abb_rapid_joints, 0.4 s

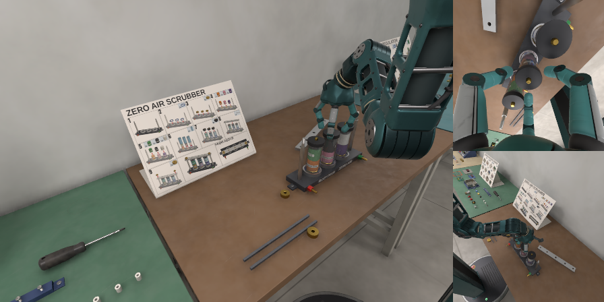R joints 47 0 116 27 -86 139, 345 -210 955, 0 -1 -100, -100 2 0, 62, tips 0 -39 152, 34 20 152, -34 20 152. Torso joints 811. Base. Camera -55 435 1336, 72 -44 -53, -56 -83 -8
MoveAbsJ [47.0,-0.3,116.0,27.4,-85.8,139.4], vmax, fine, tool0;
g_MoveTo 61.9;
Set_thumb [0.0,-39.4,152.3];
Set_index [34.0,19.6,152.3];
Set_middle [-33.8,19.5,152.3];
Set_torso [811.0];
Set_base [0.0,0.0,0.0];

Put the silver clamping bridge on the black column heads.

MoveAbsJ [47.0,8.4,112.5,29.0,-92.0,139.8], vmax, fine, tool0;
g_MoveTo 63.1;
Set_thumb [0.0,-39.9,152.3];
Set_index [34.8,19.9,152.3];
Set_middle [-34.1,20.1,152.3];
Set_base [0.1,0.0,0.0];
